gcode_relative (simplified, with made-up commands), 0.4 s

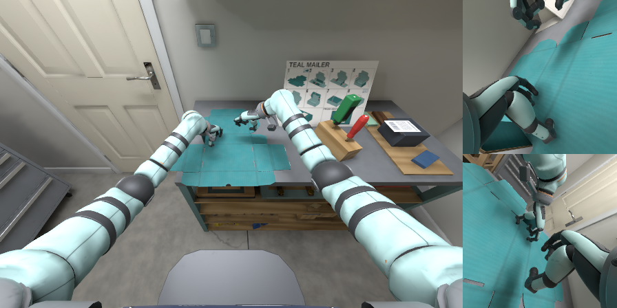R 636 -58 86, 17 9 -98, 30 94 14, 25, tips 13 14 90, 13 65 91, 5 37 62. L 633 71 6, -3 -6 -100, -89 46 0, 36, tips 13 -6 95, 13 -73 95, 5 -37 62. Base. Head 0 46. Camera 119 0 544, 63 0 -78, 0 -100 0

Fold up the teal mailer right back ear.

T1 G91 G1 X2.9 Y-14.7 Z-4.5 A0.5 B-0.4 C0.5 S24.9
T2 G91 G1 X0.0 Y0.0 Z0.0 A0.0 B0.0 C0.0 S36.5
